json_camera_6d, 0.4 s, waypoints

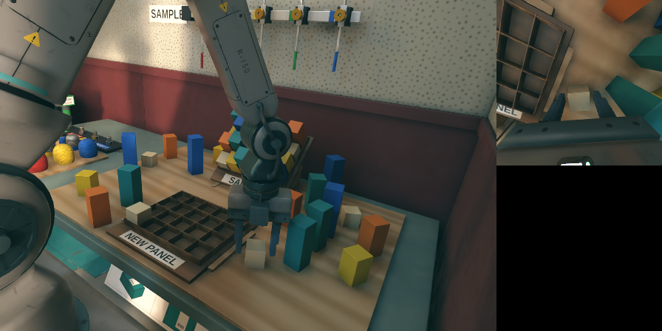R 15 157 581, -6 92 38, 100 8 -3, 54. Base. Camera 408, 7 -92 -38
{"arm": {"position": [0.015, 0.157, 0.581], "rotation": [0.055, -0.375, 0.925, 0.996, 0.079, -0.028], "gripper": 0.054}, "base": [0.000, 0.000, 0.000]}

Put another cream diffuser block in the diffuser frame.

{"arm": {"position": [0.014, 0.156, 0.581], "rotation": [0.055, -0.376, 0.925, 0.997, 0.079, -0.027], "gripper": 0.022}, "base": [0.000, 0.000, 0.000]}
